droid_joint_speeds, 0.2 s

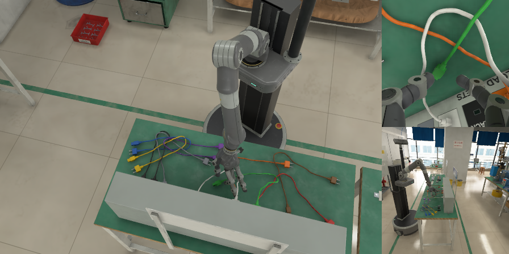R joints -9 48 17 121 -138 22 67, 562 210 843, 40 11 -91, 19 96 20, 37, tips 0 -31 176, 30 125 157, 0 29 178, -30 124 157. Torso joints 843. Base. Camera 1091 554 2471, -35 -35 -87, -64 77 -5

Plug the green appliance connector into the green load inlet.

[0.93, 0.22, 0.68, 0.20, -1.09, 0.43, 0.48, 0.76, 0.000, 0.000, 0.000, 0.000, 0.000, 0.000, 0.000, 0.000, 0.000, 0.000, 0.000, 0.000, 0.000, 0.000, 0.000, 0.00]
